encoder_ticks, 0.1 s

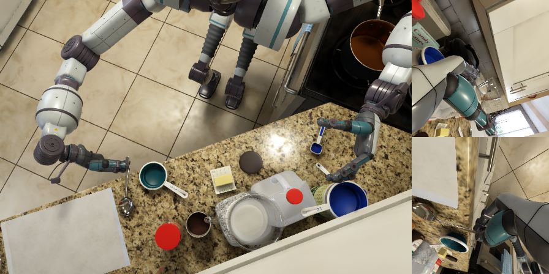R joints 93 39 -41 82 -68 97 -70, 774 -121 4, -34 94 0, 0 0 -100, 0, tips 21 50 153, 34 65 154, 10 68 154. L joints 83 135 -52 135 84 23 130, 530 447 338, 57 -80 16, -82 -56 11, 119, tips 21 14 152, 30 -130 154, 6 -130 154. Torso joints 282. Camera 786 212 1101, -20 -9 -98, -40 92 0
3104,2490,1586,2980,1277,3155,1254,0,21,50,153,34,65,154,10,68,154,2994,3586,1458,3582,2998,2313,3527,119,21,14,152,30,-130,154,6,-130,154,282

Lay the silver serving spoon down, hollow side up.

3123,2489,1589,2984,1287,3165,1278,0,25,72,143,31,55,150,8,56,149,2994,3587,1458,3582,2998,2313,3527,119,21,14,152,30,-130,154,6,-130,154,282
